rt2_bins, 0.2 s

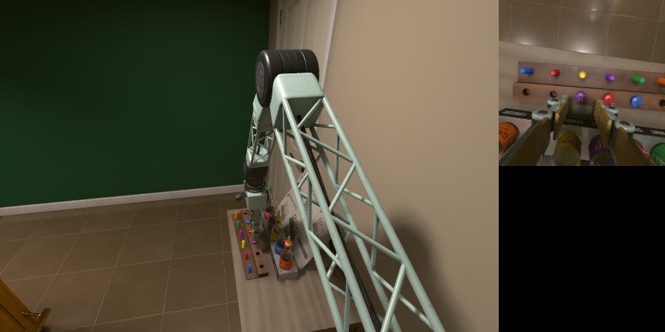R 864 39 126, -1 0 -100, 100 0 -1, 50. Base. Camera 69 195 967, 84 -14 -52, -16 -99 0

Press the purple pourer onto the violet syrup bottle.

0 128 128 128 128 128 128 183 128 128 128
